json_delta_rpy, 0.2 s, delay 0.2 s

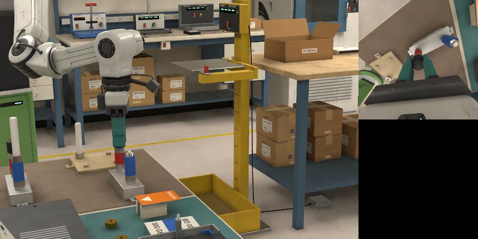R 914 -61 969, 0 0 -100, 83 -56 0, 28. Base. Camera 2048 -702 1345, -79 57 -25, 59 81 -2

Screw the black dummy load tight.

{"arm": {"position": {"x": -0.7, "y": -0.5, "z": 0.0}, "rotation": {"roll": 0.1, "pitch": 0.0, "yaw": -0.4}, "grip": 0.41}}
